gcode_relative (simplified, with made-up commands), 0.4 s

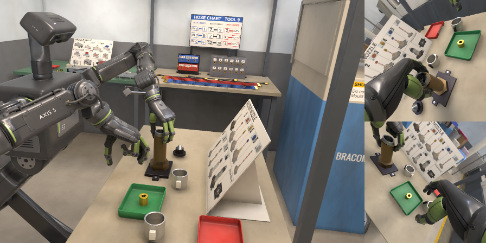R 375 -229 178, 0 0 -100, 92 38 0, 69, tips 15 5 124, 24 88 125, 7 89 125, -10 40 66, -21 39 60. L 430 40 136, 0 0 -100, -80 59 0, 43, tips 15 -18 124, 24 -75 125, 6 -75 125, -9 -41 57, -21 -41 52. Base. Camera 581 -942 572, -7 94 -35, 99 10 6

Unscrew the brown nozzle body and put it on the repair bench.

T1 G91 G1 X0.2 Y-0.9 Z-0.3 A0.0 B0.0 C0.0 S68.5
T2 G91 G1 X1.0 Y-0.1 Z-0.1 A-0.1 B0.0 C44.6 S26.0
T2 M100 (thumb) -0.1 -11.5 -2.4
T2 M100 (index) -0.9 6.1 -1.4
T2 M100 (middle) 0.0 6.8 -2.1
T2 M100 (ring) -1.0 -1.2 -0.3
T2 M100 (little) -0.5 0.0 -1.0
